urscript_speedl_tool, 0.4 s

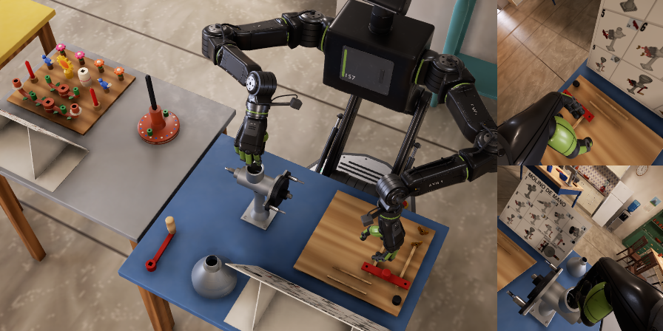R -21 1406 1081, 5 100 -3, -36 -1 -93, 0, tips 21 44 80, 17 48 125, 6 44 74, -10 40 67, -22 38 60. L 283 1554 892, -43 88 22, -58 -45 67, 45, tips 15 -17 124, 24 -76 125, 6 -77 125, -10 -40 66, -21 -39 59. Base. Camera 2475, -3 80 60, 100 3 0

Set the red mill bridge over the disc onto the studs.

speedl(in_tool([0.000, 0.001, 0.000, 0.00, 0.00, 0.00]), a=5) # right
rq_move(254) # right
set_thumb([0.000, 0.000, 0.000]) # right
set_index([0.000, 0.000, 0.000]) # right
set_middle([0.000, 0.000, 0.000]) # right
set_ring([0.000, 0.000, 0.000]) # right
set_little([0.000, 0.000, 0.000]) # right
speedl(in_tool([-0.028, -0.134, -0.010, 0.95, -0.20, -0.61]), a=5) # left
rq_move(135) # left
set_thumb([0.000, 0.000, 0.000]) # left
set_index([0.000, 0.000, 0.000]) # left
set_middle([0.000, 0.000, 0.000]) # left
set_ring([0.000, 0.000, 0.000]) # left
set_little([0.000, 0.000, 0.000]) # left
set_base([0.000, 0.000, 0.000])
